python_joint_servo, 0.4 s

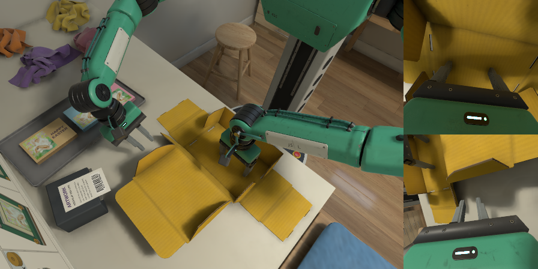R joints 72 21 -80 60 102 -86 -50, 668 -82 85, -32 35 -88, 94 0 -34, 26. L joints 86 31 -118 109 75 -63 82, 490 122 15, 1 0 -100, -1 -100 0, 89. Torso joints 669. Base. Camera 841 288 710, -42 -37 -83, -71 70 5
right.servo_j([1.249, 0.360, -1.392, 1.053, 1.773, -1.507, -0.872])
right.gripper.move(0.026)
left.servo_j([1.507, 0.547, -2.062, 1.901, 1.315, -1.097, 1.424])
left.gripper.move(0.089)
torso.move(0.669)
base.move(0.000, 0.000, 0.000)

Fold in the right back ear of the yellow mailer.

right.servo_j([1.169, 0.408, -1.439, 1.194, 1.726, -1.393, -0.799])
left.servo_j([1.490, 0.540, -2.071, 1.888, 1.297, -1.085, 1.428])
left.gripper.move(0.090)
